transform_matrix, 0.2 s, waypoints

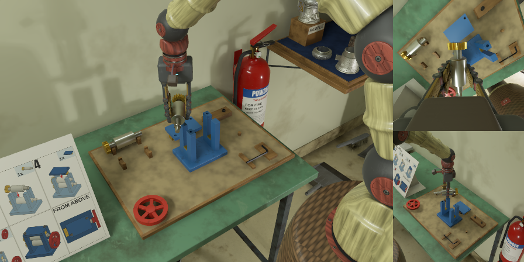R 640 -4 196, 0 0 -100, -69 -73 0, 38. Base. Camera -43 548 880, 56 -51 -65, -69 -73 -2
matrix: 0.726 -0.688 0.000 0.640 -0.688 -0.726 0.001 -0.004 -0.001 0.000 -1.000 0.196; gripper: 0.038
base: 0.000 0.000 0.000

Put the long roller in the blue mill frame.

matrix: 0.515 -0.857 -0.001 0.628 -0.857 -0.515 0.000 -0.018 0.000 0.001 -1.000 0.202; gripper: 0.000
